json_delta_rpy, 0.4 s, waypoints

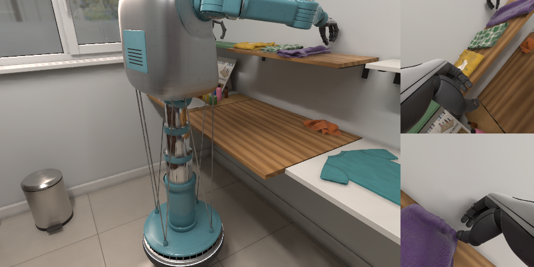R 714 -325 1220, 43 -7 -90, 89 -15 43, 19, tips 15 29 124, 21 63 125, 4 63 125. L 449 190 1233, 16 -7 -98, -90 41 -18, 29, tips 15 -25 124, 21 -69 125, 4 -69 125. Base. Camera -614 -935 1328, 57 71 -41, 77 -64 -2

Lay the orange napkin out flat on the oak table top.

{"right": {"position": {"x": -28.0, "y": -31.3, "z": 19.3}, "rotation": {"roll": 0.5, "pitch": 2.1, "yaw": 3.9}, "grip": 0.19, "thumb": {"thumb_x": 0.1, "thumb_y": 0.1, "thumb_z": 0.0}, "index": {"index_x": 0.4, "index_y": -0.3, "index_z": 0.5}, "middle": {"middle_x": -0.1, "middle_y": 0.7, "middle_z": 0.0}}, "left": {"position": {"x": -0.1, "y": -0.1, "z": 0.0}, "thumb": {"thumb_x": 0.0, "thumb_y": -0.1, "thumb_z": 0.0}, "index": {"index_x": 0.0, "index_y": -0.4, "index_z": 0.1}, "middle": {"middle_x": 0.0, "middle_y": 0.1, "middle_z": 0.0}}, "base": {"forward": 0.0, "left": -0.1, "turn_left": 0.0}}
